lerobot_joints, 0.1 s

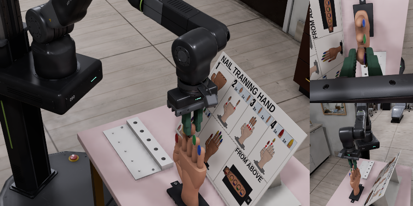R joints 17 53 45 3 82 17, 679 -252 259, 2 4 -100, -57 -82 -5, 17. Torso joints 506. Camera 1022 -1111 1018, -37 71 -60, 89 46 0
{"j1.pos": 17.5, "j2.pos": 52.9, "j3.pos": 45.0, "j4.pos": 2.7, "j5.pos": 81.7, "j6.pos": 16.8, "grip.pos": 16, "t1.pos": 505.7}

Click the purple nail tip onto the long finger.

{"j1.pos": 17.4, "j2.pos": 53.4, "j3.pos": 45.8, "j4.pos": 2.7, "j5.pos": 80.3, "j6.pos": 16.8, "grip.pos": 0, "t1.pos": 505.7}
